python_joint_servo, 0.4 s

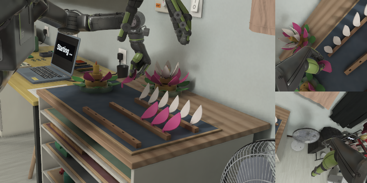R joints 79 79 -43 114 -98 93 -149, 422 -379 387, 0 -1 -100, 100 0 0, 96, tips 15 -12 123, 21 106 124, 4 106 125, -13 107 122, -28 104 102. L joints 46 60 -45 97 66 -93 46, 442 352 115, -48 -17 -86, -82 -28 50, 0, tips 15 -40 124, 24 -52 125, 6 -51 125, -10 -42 56, -22 -41 51. Torso joints 455. Base. Camera 334 -1086 493, 9 95 -29, 100 -8 4
right.servo_j([1.385, 1.377, -0.746, 1.990, -1.706, 1.630, -2.600])
right.gripper.move(0.096)
right.move_thumb(0.015, -0.012, 0.123)
right.move_index(0.021, 0.106, 0.124)
right.move_middle(0.004, 0.106, 0.125)
right.move_ring(-0.013, 0.107, 0.122)
right.move_little(-0.028, 0.104, 0.102)
left.servo_j([0.810, 1.042, -0.783, 1.685, 1.145, -1.617, 0.795])
left.gripper.move(0.000)
left.move_thumb(0.015, -0.040, 0.124)
left.move_index(0.024, -0.052, 0.125)
left.move_middle(0.006, -0.051, 0.125)
left.move_ring(-0.010, -0.042, 0.056)
left.move_little(-0.022, -0.041, 0.051)
torso.move(0.455)
base.move(0.000, 0.000, 0.000)

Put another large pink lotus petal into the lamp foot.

right.servo_j([1.385, 1.376, -0.746, 1.989, -1.708, 1.631, -2.600])
left.servo_j([0.725, 1.239, -0.714, 1.562, 1.260, -1.463, 0.413])
left.move_thumb(0.016, -0.055, 0.118)
left.move_index(0.022, -0.045, 0.122)
left.move_middle(0.005, -0.044, 0.121)
left.move_ring(-0.010, -0.043, 0.055)
left.move_little(-0.021, -0.041, 0.052)
